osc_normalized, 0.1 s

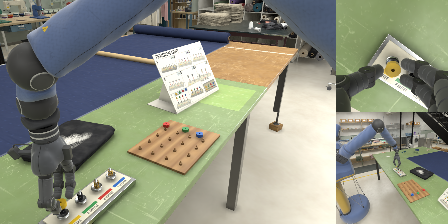R 790 -375 936, 0 0 -100, 36 -93 0, 28, tips 0 -26 176, 15 25 178, -15 25 178. Base. Camera 358 16 1422, 31 -85 -43, -94 -35 0

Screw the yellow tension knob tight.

[0.001, 0.000, -0.004, 0.006, -0.004, 0.037, 0.73, 0.000, 0.000, 0.000, 0.000, 0.000, 0.000, 0.000, 0.000, 0.000, 0.000, 0.000, 0.000]
